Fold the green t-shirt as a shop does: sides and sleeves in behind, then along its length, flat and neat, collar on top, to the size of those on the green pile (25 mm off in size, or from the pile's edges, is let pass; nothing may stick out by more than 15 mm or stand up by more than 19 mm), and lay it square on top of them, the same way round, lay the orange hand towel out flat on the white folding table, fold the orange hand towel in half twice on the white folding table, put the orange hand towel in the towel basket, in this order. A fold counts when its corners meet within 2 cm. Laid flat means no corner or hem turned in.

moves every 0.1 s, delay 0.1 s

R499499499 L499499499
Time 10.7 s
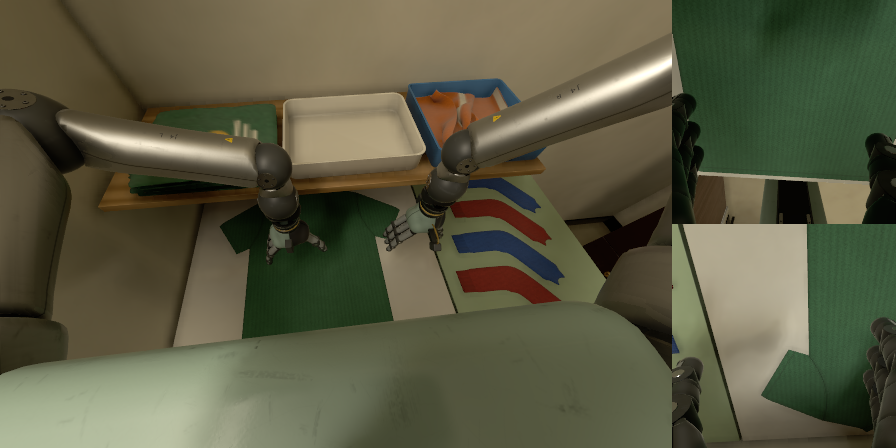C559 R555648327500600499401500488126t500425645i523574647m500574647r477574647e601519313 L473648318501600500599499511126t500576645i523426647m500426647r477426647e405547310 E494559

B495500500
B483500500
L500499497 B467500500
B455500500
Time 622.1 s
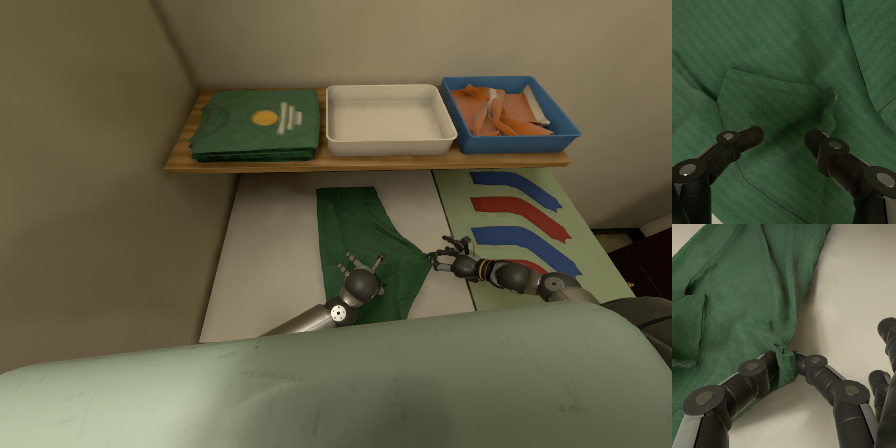C559 R581681328450568554577508563000t500489646i523578645m500506647r477577645e620603220 L523684311521591537579507439030t500525645i523397629m500477646r477398629e435635240 E494559

R505508499497505494500 L465492507499494499500
R504508500498505493500 L463493509499494499500
R503508500498505492500 L463494509499494499500e489499481
R504508500498505492500 L461494510500494499500
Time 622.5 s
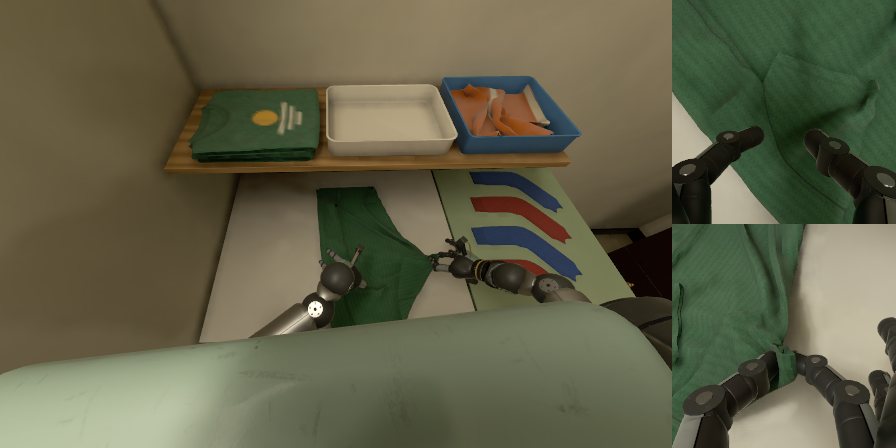C559 R584685328460574554583503556000t500489646i523578645m500506648r477577645e619605219 L507681315520591537584504446030t500525645i523397629m500477646r477398629e430635232 E494559

R504508499499505492500 L462494510500494498500
R503509499499505492500 L464494510500494498500
R503509499499505493500 L465495510500493499500
R503508500499505493500 L467495510499494499500
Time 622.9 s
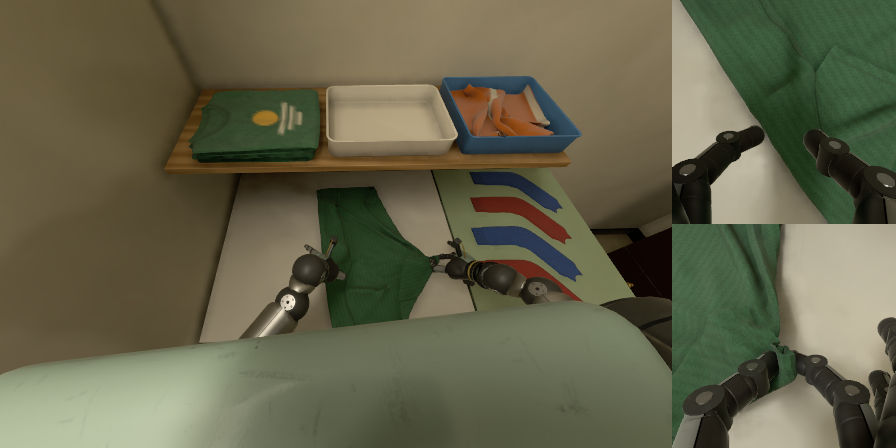C559 R586689329473579555587494550000t500489646i523578645m500507648r477577645e616607218 L491679320519590538589501454030t500525645i523397629m500477646r477398629e432635221 E494559

R503508499499505493500 L469495510499494499500
R502507499499505493500 L471496509500492500500
R502507500499505493500e495505500 L473496510500490500500
R501507500499504493500 L474496510500489500500
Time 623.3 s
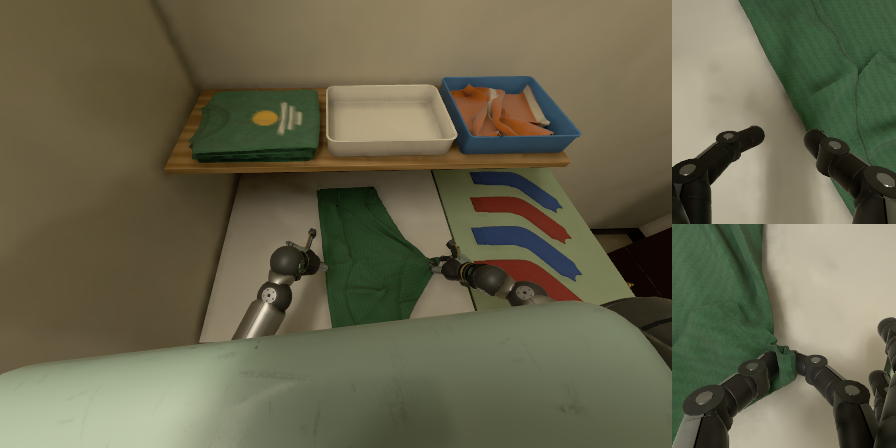C559 R588693329485582555589486543000t500489646i523578645m500507648r477577645e613610218 L478678324515591539593500463030t500525645i523397629m500477646r477398629e437635218 E494559

R501507499499504493500 L476496510500490500500
R501507499499504494500 L477497511501491501500
R501507499499504494500 L478497511501491500500
R500506499499504494500 L478498510500491500500
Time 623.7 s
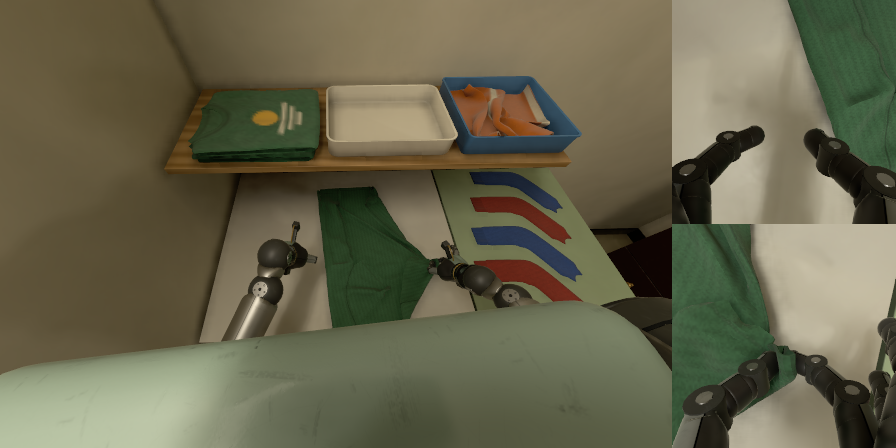C559 R589697329496584554590479539000t500489646i523578645m500507648r477577645e610612218 L468676329510591541597500478030t500525645i523397629m500477646r477398629e435635220 E494559

R499506499499503494500 L479498510500491500500
R500506499499503495500 L479498511500491500500
R500506499499503495500 L481498509500492500500
R500503499500502497500 L489499505
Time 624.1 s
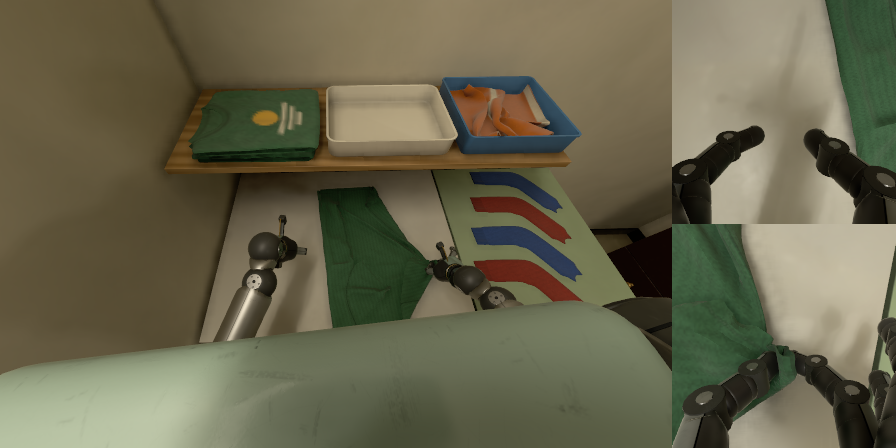C559 R590700329506585553590472534000t500489646i523578645m500507648r477577645e607615219 L459676334505591542600499491030t500525645i523397629m500477646r477398629e435635223 E494559

R499500499 L495499501500498501500
hold
hold
hold
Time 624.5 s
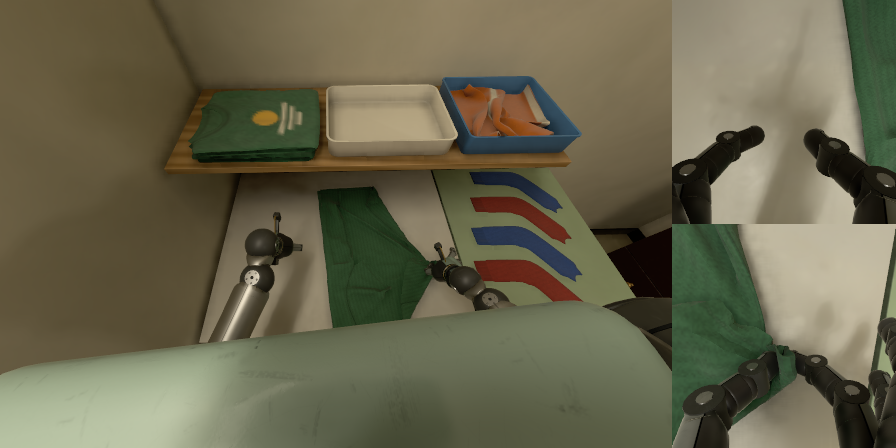C559 R589701329508584553590471533000t500489646i523578645m500507648r477577645e607615219 L457675335502591542600500494030t500525645i523397629m500477646r477398629e433635225 E494559

hold
R499502500t500532480i500502499m500455464r500502499
R498505500t500515490i500510495m500475483r500511494
R498505499t500493498i500518490m500506497r500518490
R498503498t500483499i500518489m500520499r500519488
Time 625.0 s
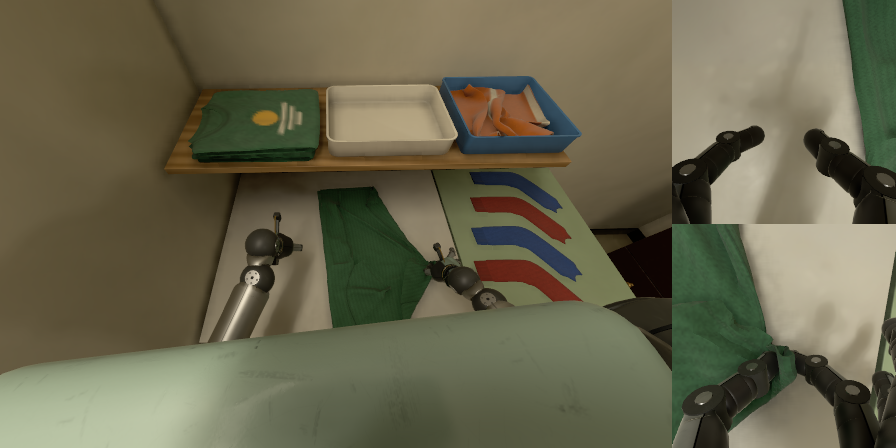C559 R589702329508584553590471534001t500489645i523583643m500507647r477583643e606616219 L457675335502591542600500494030t500525645i523397629m500477646r477398629e433635225 E494559

R498501499t500480500i500513491m500523499r500516489
R498499499i500510492m500519501r500510492
R498498499t500492500m500508500
R498496499500501500500t500498500m500501500
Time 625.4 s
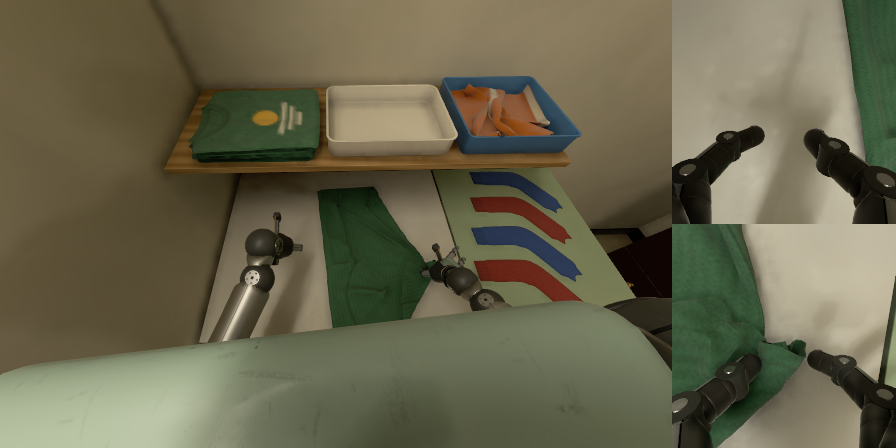C559 R589703329508584553590471533040t500471645i523601630m500528646r477601630e606616219 L457675335502591542600500494030t500525645i523397629m500477646r477398629e433635225 E494559

R498489499498503500500r500502498
R498482500497505501500
R497480501497505502500
R496481501496506502500
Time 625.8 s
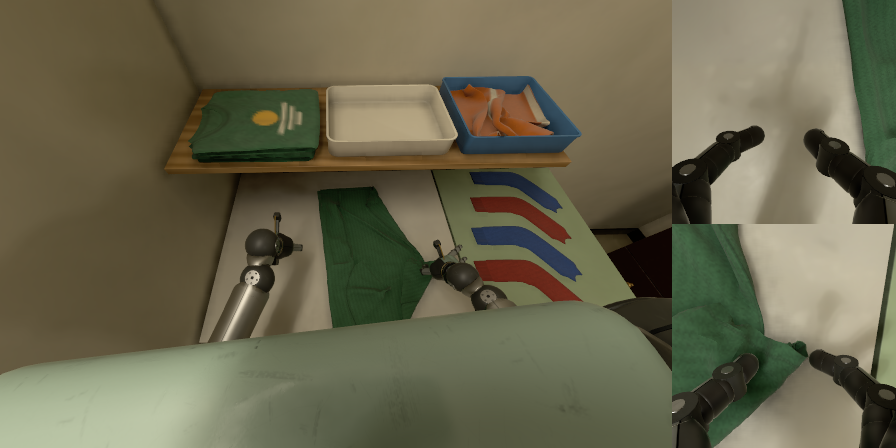C559 R588698329510586550592473530039t500471645i523602629m500528646r477600631e605617219 L457675335502591542600500494030t500525645i523397629m500477646r477398629e433635225 E494559

R495484501496507502500r500503497e492507505
R494487502495507502500e490509507
R493492502495507503500
R492496501495507503500
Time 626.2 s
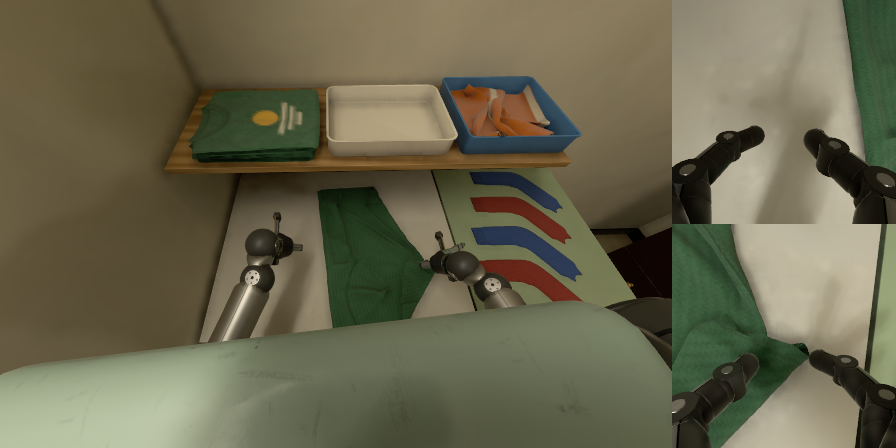C559 R586692330511590542595478521039t500471645i523602629m500528646r477600631e600621221 L457676335502591542600500494030t500525645i523397629m500477646r477398629e433635225 E494559

R490498501495508502500
R489498502495508502500
R487498502495508503500
R486498503494508503500
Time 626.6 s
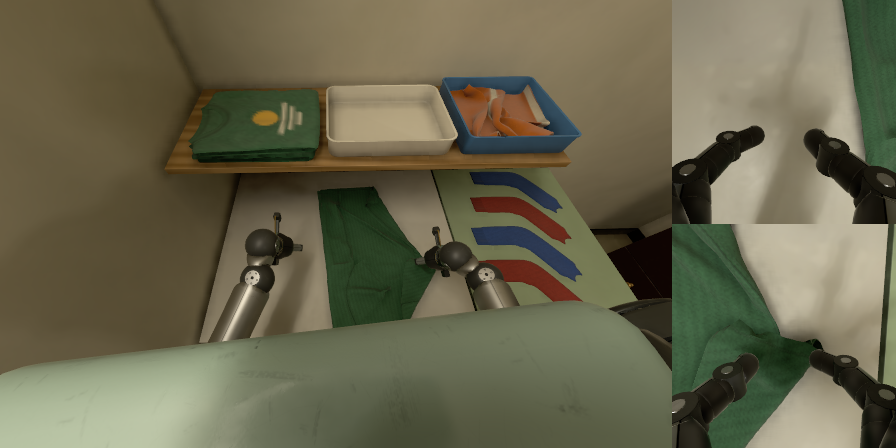C559 R581691331512593534598483510039t500471645i523602629m500528646r477600631e589627225 L458676335502591542600500494030t500525645i523397629m500477646r477398629e433635224 E494559

R485498503495508502500
R484498503495507502500
R485499502495507502500
R485499502496507502500
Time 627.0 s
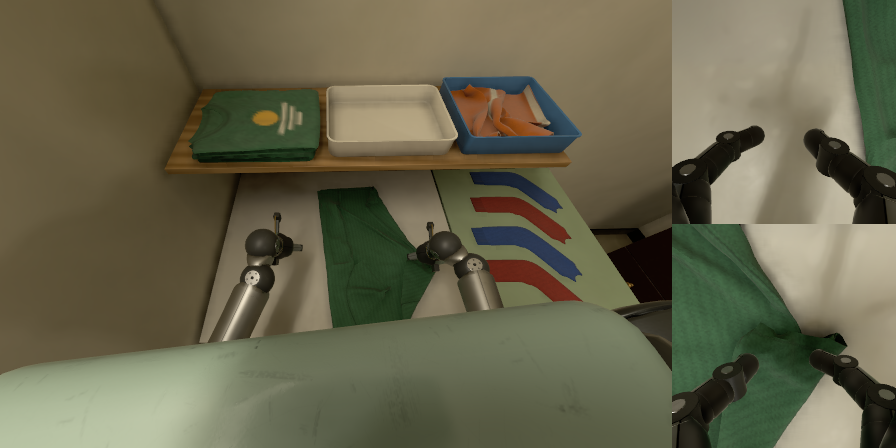C559 R576691332512596527599487502039t500471645i523602629m500528646r477600631e581631229 L458676335502591542600500494030t500525645i523397629m500477646r477398629e433635224 E494559

R485499502496506502500
R486499502497505502500
R492499501
R497499500499501500500
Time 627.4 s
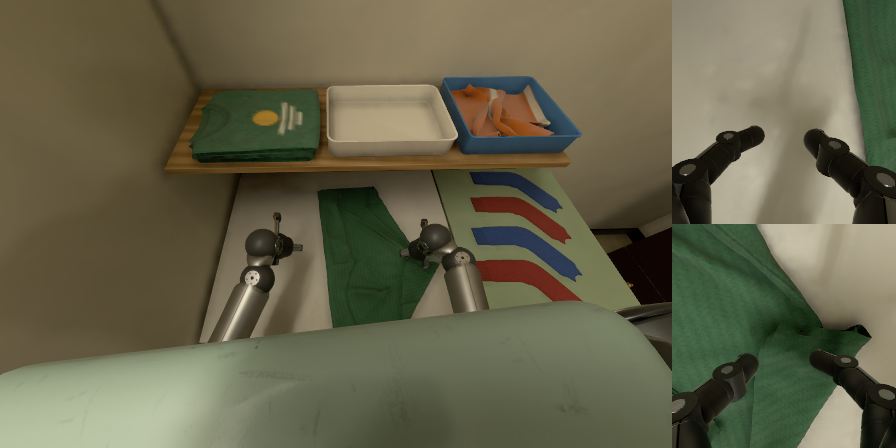C559 R570691333511597521599490494039t500471645i523602629m500528646r477600631e573634233 L458676335503591542600500494030t500525645i523397629m500477646r477398629e433635224 E494559

R500499499
hold
Rt500501500r500502498
R500503498500501500500t500502500m500497500
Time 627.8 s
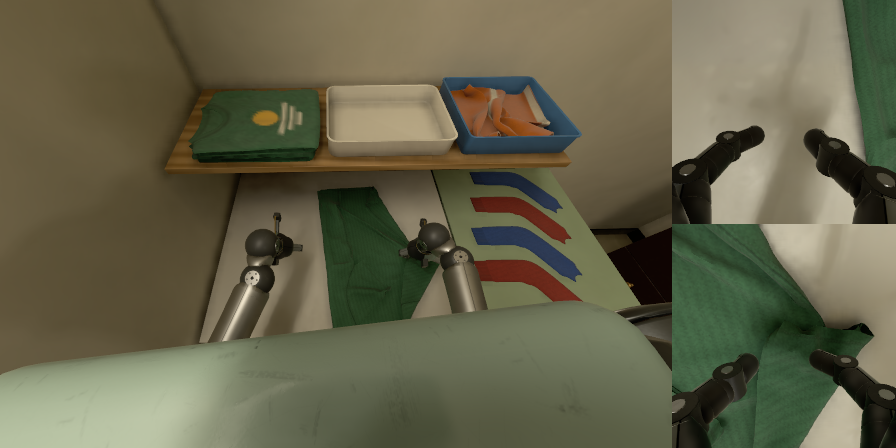C559 R570691333512597520599490493039t500471645i523602629m500528646r477600631e572634234 L458676335503591542600500494030t500525645i523397629m500477646r477398629e433635224 E494559

R500507498500503500500t500508498i500497503m500488497r500500499
R499509498500504501500t500500501i500500499m500500501r500503497
R498509498500504501500t500507499i500498501m500491498r500502498
R498510498500505501500t500498501i500501499m500505502r500504496
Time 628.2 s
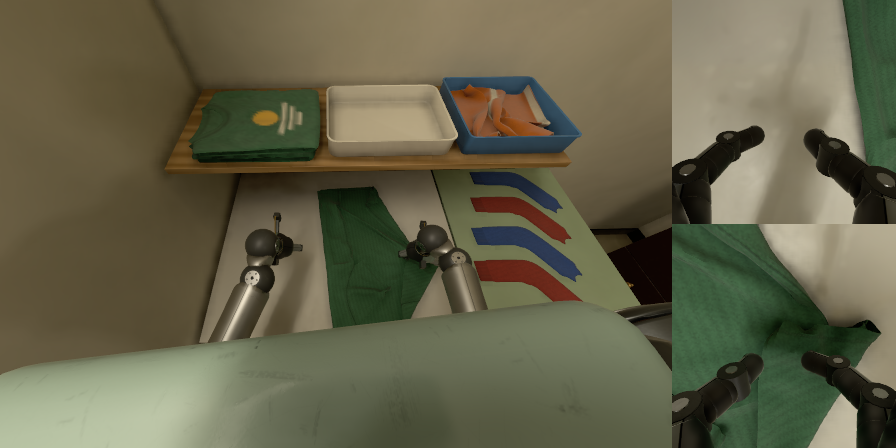C559 R570695332512598519599490488031t500474644i523600632m500522646r477598633e574634234 L458676335503591542600500494030t500525645i523397629m500477646r477398629e433635224 E494559

R499511498500505501500i500504496
R499511499500504500500i500504496
R499512499500503500500i500504496
R500511500i500502498
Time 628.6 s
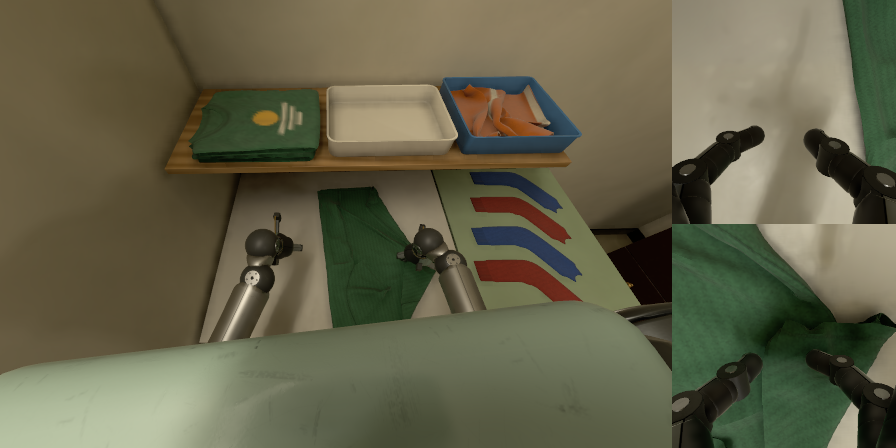C559 R569700332512598518598491482034t500473645i523599632m500525647r477598633e578633235 L458676335503591542600500494030t500525645i523397629m500477646r477398629e433635224 E494559

R500511499t500499500r500504496e508499505
R500510499
R500508499
R499504499i500502498
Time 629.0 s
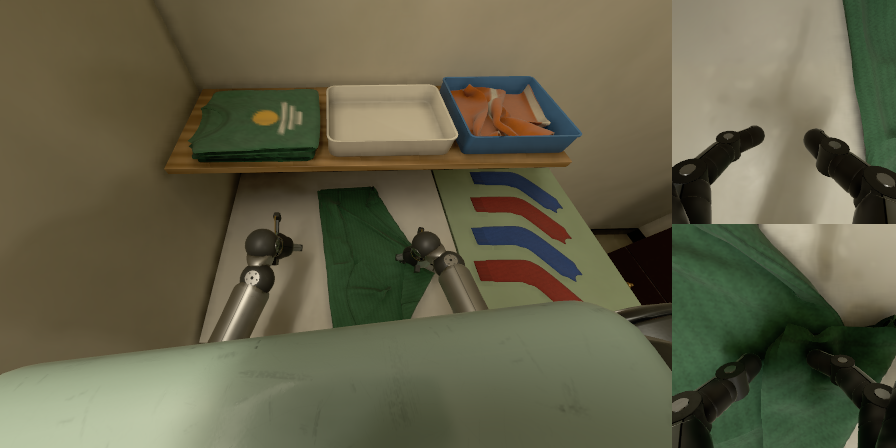C559 R569704332512598518598491482035t500473645i523599633m500526647r477597634e580632236 L458675335503591542600500494030t500525645i523397629m500477646r477398629e433635224 E494559

R500501499r500504496
hold
Ri500503498
Rt500502500i500505495m500498500r500505495
R499499499t500505500m500495500
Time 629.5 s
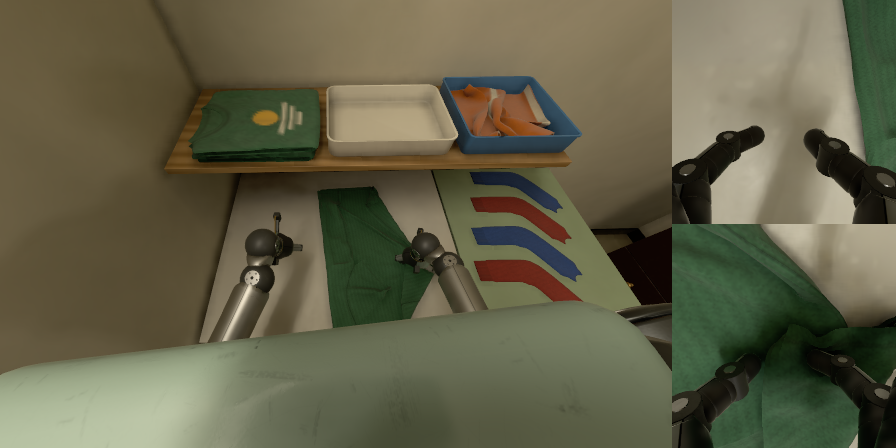C559 R570705332512598518598491482035t500473645i523598633m500526647r477597634e581632237 L458675335503591542600500494030t500525645i523397629m500477646r477398629e433635224 E494559

R497498500499500500500
R497498500t500505500m500495500
R498498500t500505500m500494500
Rt500505500m500494500
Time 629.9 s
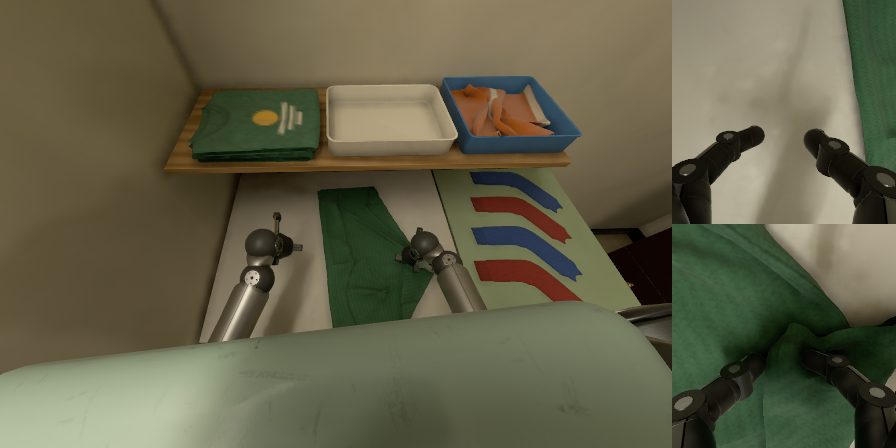C559 R569705332512598517598491482027t500477645i523602629m500521647r477598634e580633237 L458675335503591542600500494030t500525645i523397629m500477646r477398629e433635224 E494559

R498499500t500505500m500494500
Rt500505500m500494500
R498499499t500505500m500494500
Rt500505500m500494500
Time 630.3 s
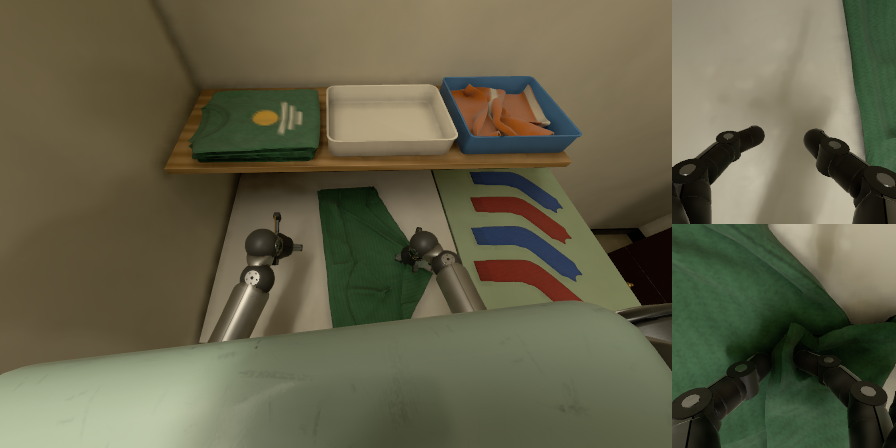C559 R568705333512598517598491482015t500482645i523602629m500515647r477598633e580633237 L458675335503591542600500494030t500525645i523397629m500477646r477398629e433635224 E494559

R498499499t500505500m500494499
Rt500505500m500494499
R499499500t500505500m500494500
R498499500t500505500m500495500
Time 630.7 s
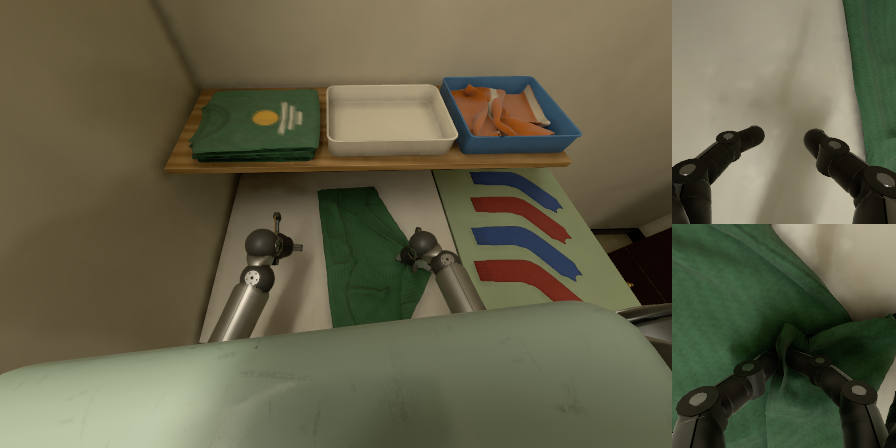C559 R568705332512598517598491482004t500487645i523602629m500509647r477598633e580633237 L458675335503591542600500494030t500525645i523397629m500477646r477398629e433635224 E494559

Rt500505500m500495500
Rt500506500m500493499
Rt500507499
Rt500508496m500487494
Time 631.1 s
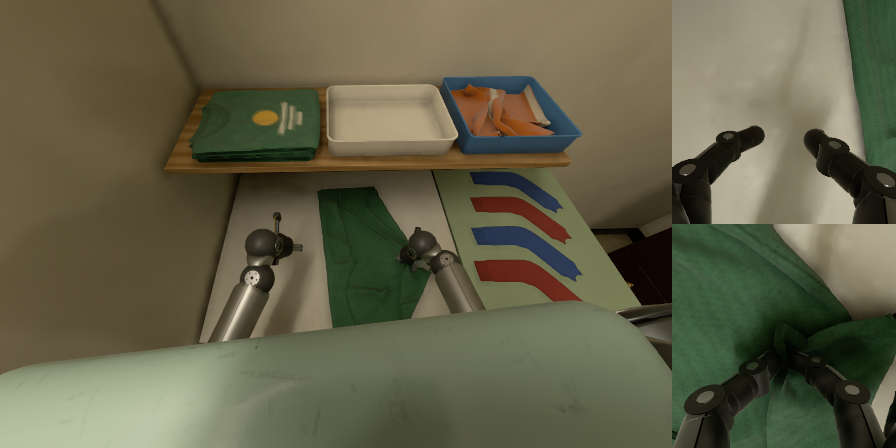C559 R567705333512598517598491482000t500490647i523602629m500507649r477598633e580633238 L458675335503591542600500494030t500525645i523397629m500477646r477398629e433635224 E494559

R499499500t500522488i500498502m500468480r500502498
Rt500532479i500496503m500454464r500499501
Rt500535476i500494505m500451458r500496503
Ri500494505r500495504
R500497498i500494505r500495504
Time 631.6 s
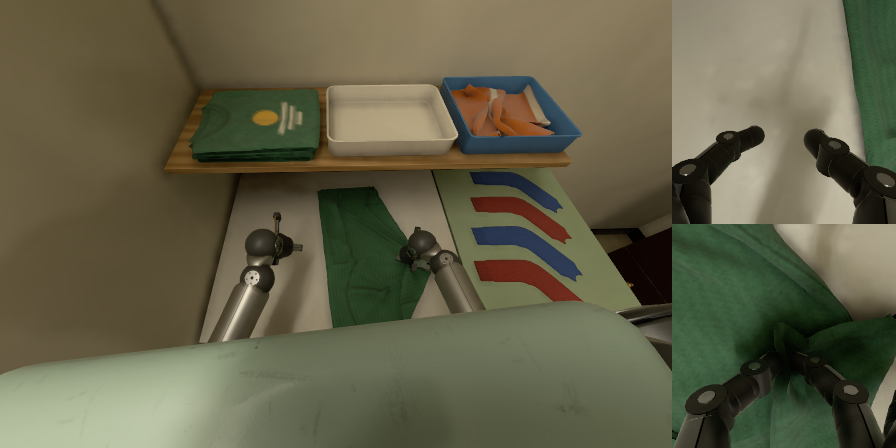C559 R567705333512598517598491482000t500491646i523598632m500506648r477595636e580633238 L458675335503591542600500494030t500525645i523397629m500477646r477398629e433635224 E494559

R499495498501499500500i500493505r500495503
R498493498502498500500i500493504
R499491498502497500500i500493504r500497502
R499490497501497500500i500493504r500495503
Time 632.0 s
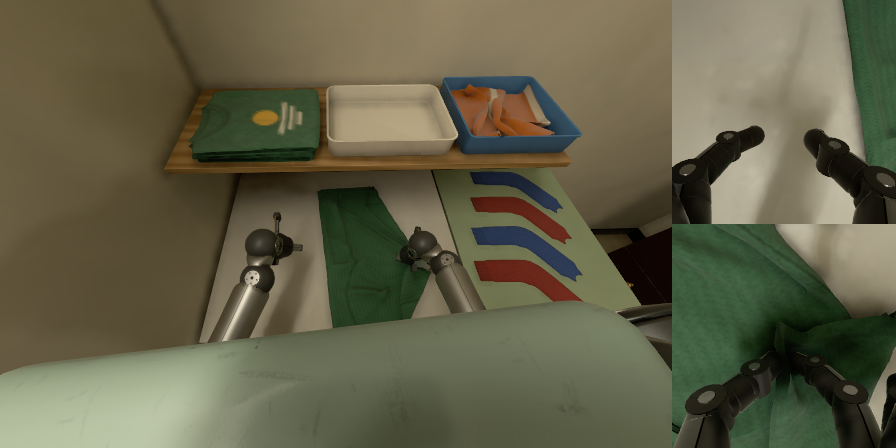C559 R567703333512598518598491483000t500491645i523591637m500506648r477589640e580632237 L458675335503591542600500494030t500525645i523397629m500477646r477398629e433635224 E494559

R498491497501498500500r500494503
R498491498501498500500i500495503r500497502
R499492498501498500500i500495503r500497501
R499494498501498500500i500495503r500497501
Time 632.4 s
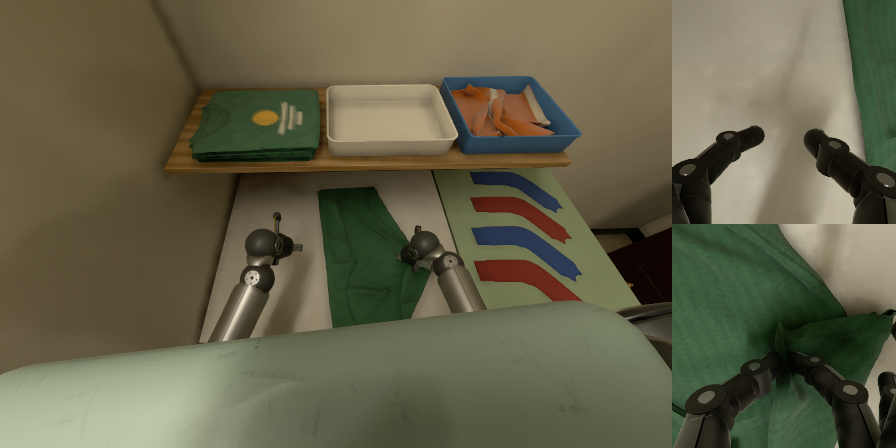C559 R566699332511597520599492487000t500491645i523585641m500506648r477584643e579632234 L458675335503591542600500494030t500525645i523397629m500477646r477398629e433635224 E494559

Ri500495503r500498501
Ri500496502r500497501
Rr500496501
Rr500497501
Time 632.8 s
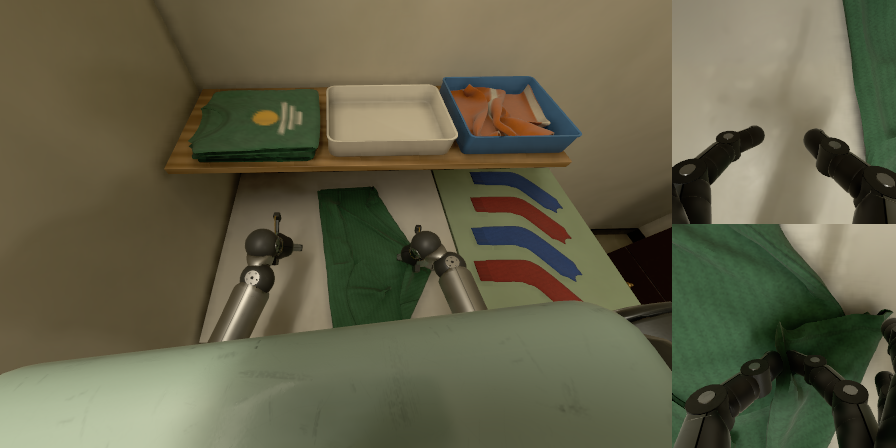C559 R566698332511597521599492489000t500491645i523579645m500506648r477581644e579632233 L458675335503591542600500494030t500525645i523397629m500477646r477398629e433635224 E494559

R499498499501500500500r500498501
R496490496503497500500
R493482493506493501500
R492478491507492502500
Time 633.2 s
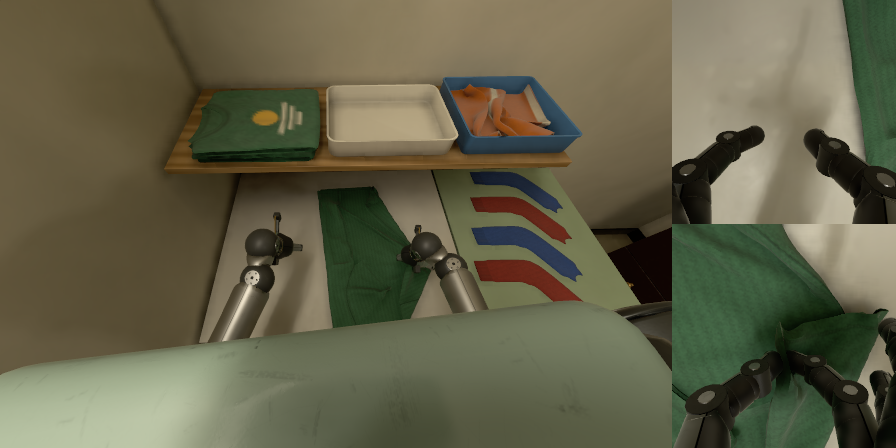C559 R564694330509596526600493493000t500491645i523578645m500506648r477578645e581631229 L458675335503591542600500494030t500525645i523397629m500477646r477398629e433635224 E494559

R492478490507492503500t500534477e503495480
R492480491507491503500e506494481
R492482492507491502500e508492481
R491486492507490502500e509492481
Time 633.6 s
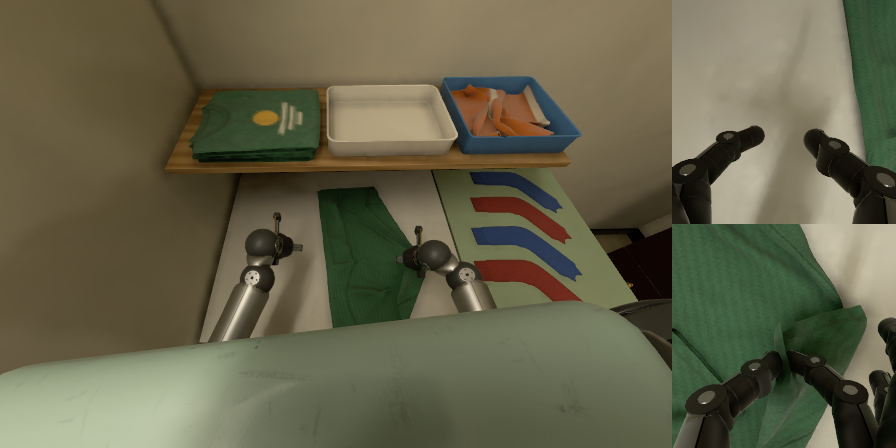C559 R561686327502593536600496504000t500491645i523578645m500506648r477578645e582630223 L458676335503591542600500494030t500525645i523397629m500477646r477398629e433635225 E494559

R491488491507489502500e511492483
R492490491506488502500e508493487
R492492492504487502500e505495491
R492493492503486502500e506495495
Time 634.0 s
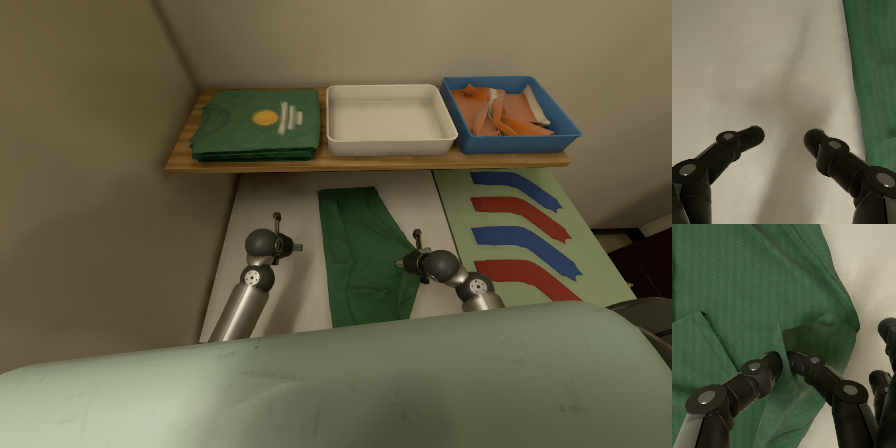C559 R557681324491589544597498523000t500491645i523578645m500506648r477578645e587625215 L458675335503591542600500494030t500525645i523397629m500477646r477398629e433635225 E494559

R493492492504485502500
R493493491504485502500
R493494491503485502500
R493494492504484501500
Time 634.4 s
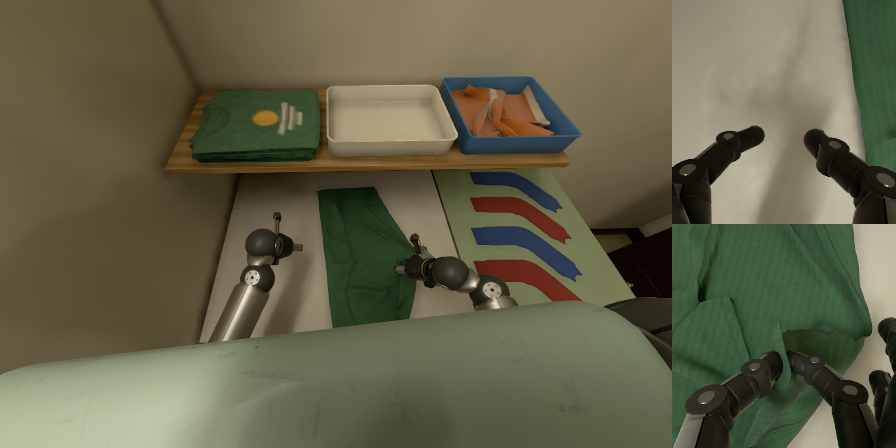C559 R554678321479587545590498544000t500491645i523578645m500506648r477578645e591623214 L458676335503591542600500494030t500525645i523397629m500477646r477398629e433635225 E494559

R492495492504484501500
R492496492504485502500
R491496492503485502500
R490497492503485502500
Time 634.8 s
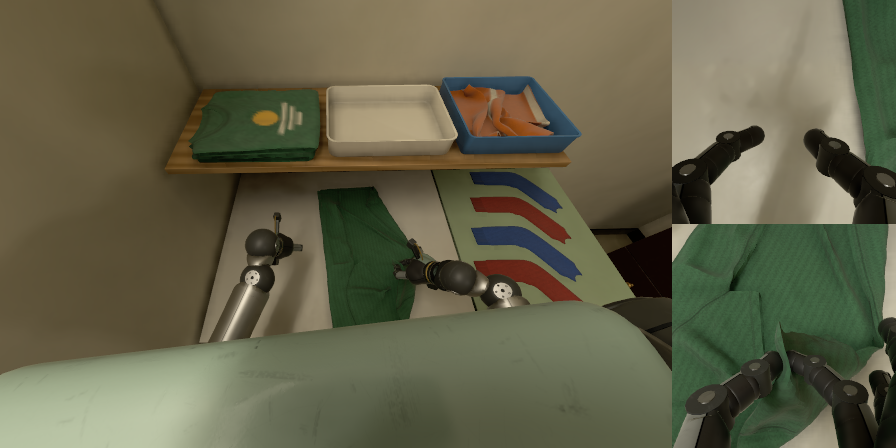C559 R550677317467584544577497564000t500491645i523578645m500506648r477578645e597620213 L458676335503591542600500494030t500525645i523397629m500477646r477398629e433635225 E494559

R488498492503486501500
R487499491503488500500
R485499491502490499500
R481502491500493497500
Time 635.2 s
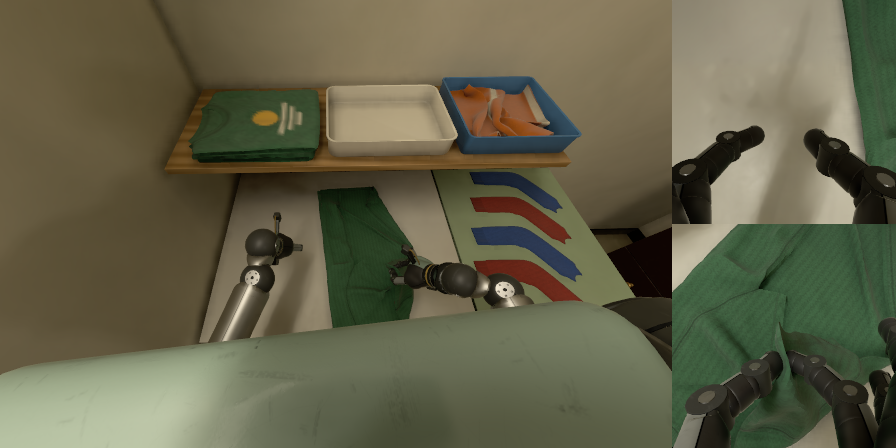C559 R545676314460582541565495575000t500491645i523578645m500506648r477578645e599619214 L457676335502591542600500494030t500525645i523397629m500477646r477398629e433635224 E494559

R477505491498496494500
R473508491497498493500
R471510492497499493500
R470512491497499493500
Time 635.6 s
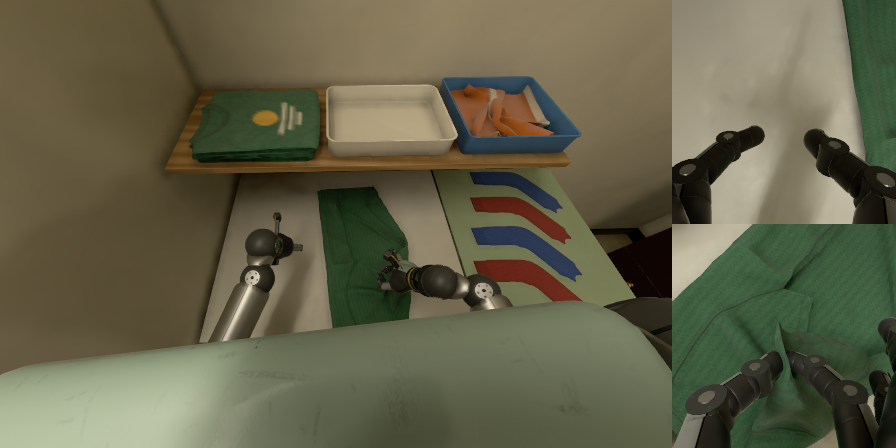C559 R534680311465587535560492579000t500491645i523578645m500506648r477578645e593623216 L458676335502591542600500494030t500525645i523397629m500477646r477398629e433635225 E494559

R471512491498499493500
R482507494499499496500 L500499499
hold
R500499499500500500500
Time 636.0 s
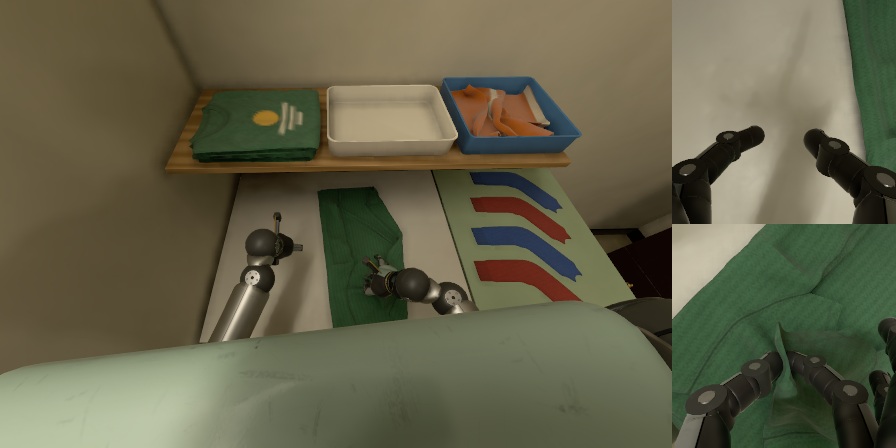C559 R526683309471590533559490580000t500491645i523578645m500506648r477578645e588625216 L458676335503591542600500494030t500525645i523397629m500477646r477398629e433635225 E494559

hold
hold
hold
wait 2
R495502498500500498500
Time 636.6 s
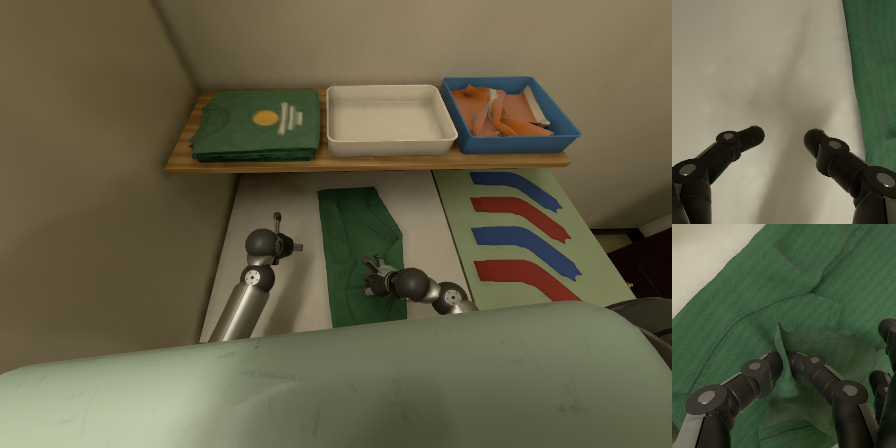C559 R526683308471590533559490580000t500491645i523578645m500506648r477578645e588625216 L458676335503591542600500494030t500525645i523397629m500477646r477398629e433635225 E494559

R490505496499499496500
R488507496498499495500
R488508496498499495500
R487509495499499494500
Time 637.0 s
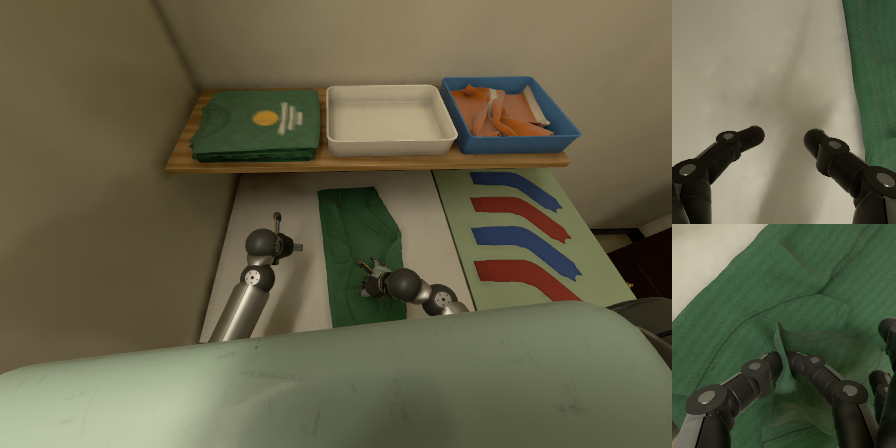C559 R523685308475591531558488581000t500491645i523578645m500506648r477578645e587626218 L458676335503591542600500494030t500525645i523397629m500477646r477398629e433635225 E494559

R487509496499499494500
R488511496498499494500
R487511496498499494500
R488512496
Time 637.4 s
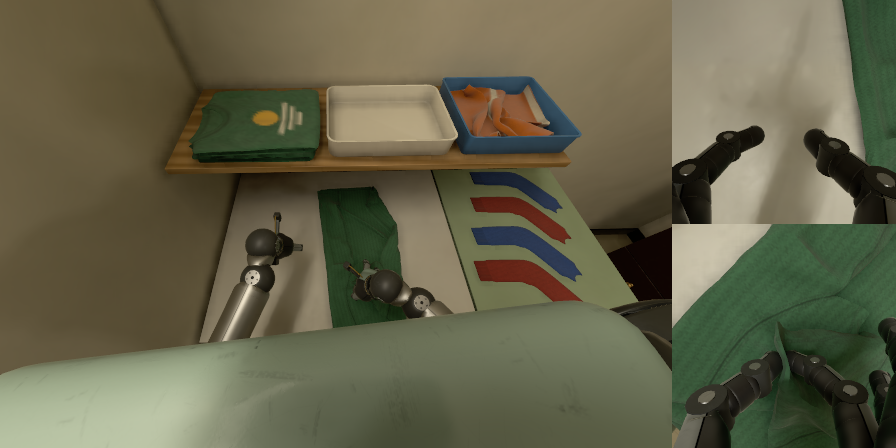C559 R517690306482594529555486582000t500491645i523578645m500506648r477578645e591627227 L458676335502591542600500494030t500525645i523397629m500477646r477398629e433635225 E494559

R490512497500500498500
R491512497500500499500
R492512497
R493511497499500500500
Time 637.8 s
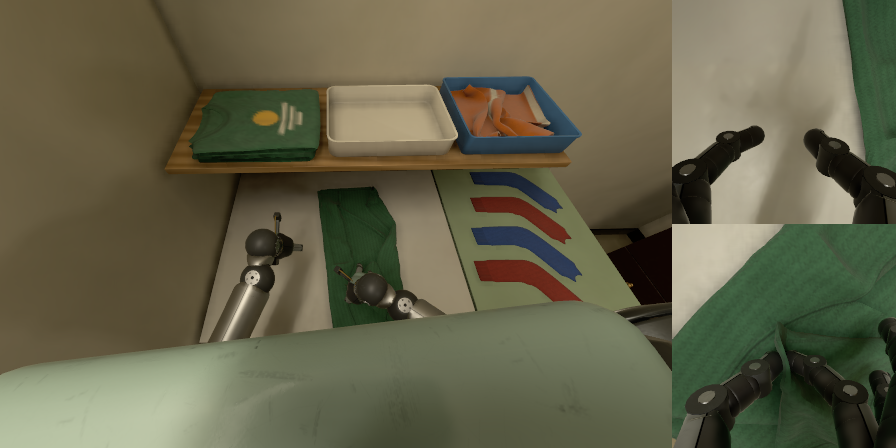C559 R513696305487595528554484582000t500491645i523578645m500506648r477578645e593628237 L458676335503591542600500494030t500525645i523397629m500477646r477398629e433635224 E494559

R494510498
R496506499
hold
hold
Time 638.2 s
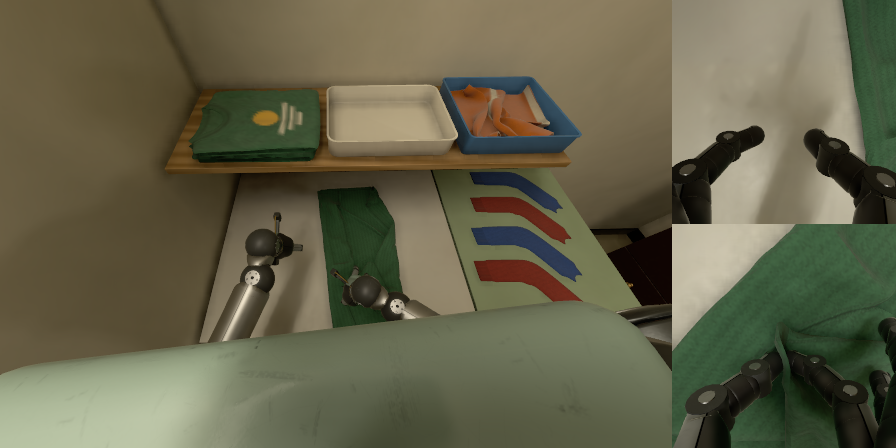C559 R511700304487595527555485582000t500491645i523578645m500506648r477578645e591629239 L458676335503591542600500494030t500525645i523397629m500477646r477398629e433635225 E494559

hold
R500503499t500530481i500502499m500456465r500502499
R500506499t500512492i500511494m500478484r500512494
R500506499t500489499i500518489m500508497r500514492
R500503499t500481500i500518489m500520499r500517489
